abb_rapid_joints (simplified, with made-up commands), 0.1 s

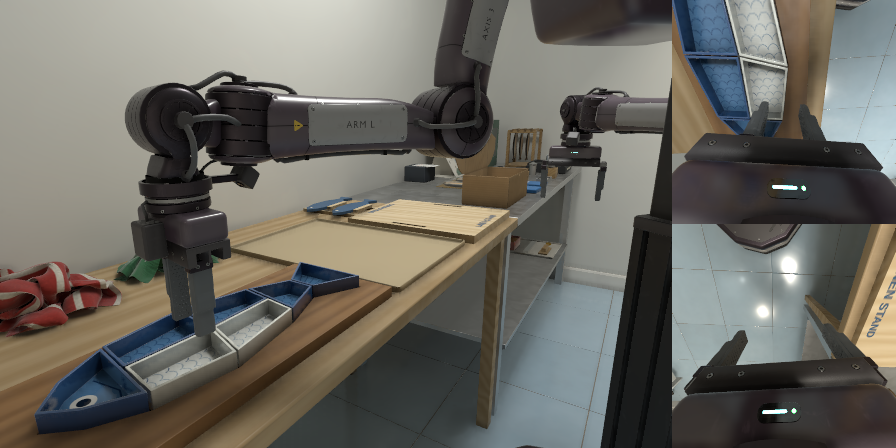R joints -11 1 0 107 13 -96 30, 392 -246 109, 0 0 -100, 68 73 0, 110. L joints -3 9 100 86 15 -95 6, -28 642 107, 0 0 -100, -86 -51 0, 44. Torso joints 836. Base. Camera -477 589 314, 94 -24 -25, -25 -97 -3
T_ROB_R: MoveAbsJ [-10.9,1.4,-0.1,107.1,13.2,-96.4,30.4], v10, fine, tool0;
T_ROB_R: g_MoveTo 110.0;
T_ROB_L: MoveAbsJ [-2.7,9.1,100.4,85.7,14.5,-95.3,6.0], v10, fine, tool0;
T_ROB_L: g_MoveTo 43.5;
Set_torso [836.1];
Set_base [0.0,0.0,0.0];

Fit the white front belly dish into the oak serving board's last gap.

T_ROB_R: MoveAbsJ [-10.9,1.4,-0.1,107.2,13.2,-96.5,30.4], v10, fine, tool0;
T_ROB_L: MoveAbsJ [-2.9,9.2,100.2,85.9,14.6,-95.6,6.1], v30, fine, tool0;
T_ROB_L: g_MoveTo 83.5;
